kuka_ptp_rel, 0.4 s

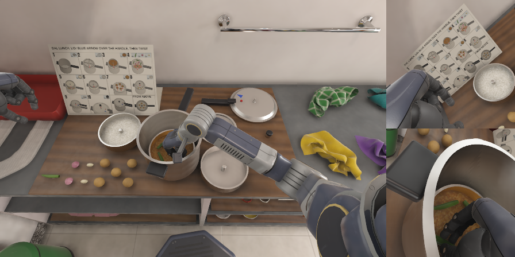R joints 27 37 -73 95 39 -80 -5, 419 -7 82, -11 -18 -98, 52 83 -21, 4, tips 15 36 124, 24 55 126, 6 56 125, -10 42 58, -22 41 52. L joints 67 65 -42 105 67 -102 1, 457 342 346, 0 0 -100, -97 26 0, 15, tips 15 -26 124, 15 -68 125, 7 -43 74, -10 -41 66, -22 -39 60. Torso joints 642. Base. Head -9 54. Camera 105 -9 693, 57 -9 -82, -15 -99 0

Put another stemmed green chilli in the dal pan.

R: PTP_REL {A1 0.94, A2 -1.10, A3 -1.88, A4 -1.69, A5 -0.83, A6 2.63, A7 -0.75}
R: GRIP(0.2)
R: SET_thumb({thumb_x -1.0, thumb_y -6.7, thumb_z 2.0})
R: SET_index({index_x 0.9, index_y 4.1, index_z 1.2})
R: SET_middle({middle_x -0.6, middle_y 3.7, middle_z 2.0})
L: PTP_REL {A1 0.07, A2 -0.19, A3 -0.12, A4 0.06, A5 -0.12, A6 0.10, A7 -0.09}
SET_torso({t1 1.1})
